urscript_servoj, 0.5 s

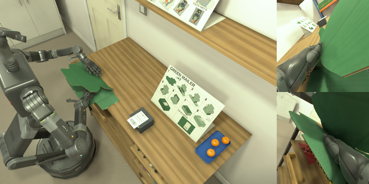R joints 16 48 -54 127 8 -32 36, 354 -51 767, 27 36 -89, 67 59 44, 30, tips 55 104 74, 27 144 96, 5 154 102, -18 145 97, -40 123 85. L joints 40 39 -39 96 89 -65 -40, 455 111 806, -7 -27 -96, -31 92 -24, 26, tips 53 -106 71, 27 -141 100, 5 -154 102, -17 -145 97, -39 -121 88. Torso joints 251. Base. Camera 111 -1014 1932, 38 51 -78, 80 -60 0
servoj([0.2783, 0.8332, -0.9472, 2.2223, 0.1386, -0.5586, 0.6364]) # right
rq_move(176) # right
set_thumb([0.055, 0.104, 0.074]) # right
set_index([0.027, 0.144, 0.096]) # right
set_middle([0.005, 0.154, 0.102]) # right
set_ring([-0.018, 0.145, 0.097]) # right
set_little([-0.040, 0.123, 0.085]) # right
servoj([0.6913, 0.6832, -0.6873, 1.6765, 1.5564, -1.1392, -0.6996]) # left
rq_move(185) # left
set_thumb([0.053, -0.106, 0.071]) # left
set_index([0.027, -0.141, 0.100]) # left
set_middle([0.005, -0.154, 0.102]) # left
set_ring([-0.017, -0.145, 0.097]) # left
set_little([-0.039, -0.121, 0.088]) # left
set_torso([0.251])
set_base([0.000, 0.000, 0.0000])

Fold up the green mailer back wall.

servoj([0.3199, 0.8372, -0.9838, 2.2038, 0.2074, -0.5948, 0.6286]) # right
rq_move(183) # right
set_middle([0.004, 0.150, 0.106]) # right
set_ring([-0.018, 0.135, 0.108]) # right
set_little([-0.041, 0.117, 0.091]) # right
servoj([0.6888, 0.6856, -0.7064, 1.6903, 1.5195, -1.1384, -0.7079]) # left
rq_move(152) # left
set_thumb([0.067, -0.093, 0.082]) # left
set_index([0.027, -0.144, 0.096]) # left
set_ring([-0.018, -0.144, 0.098]) # left
set_little([-0.039, -0.120, 0.088]) # left
set_base([0.000, 0.000, 0.0001])
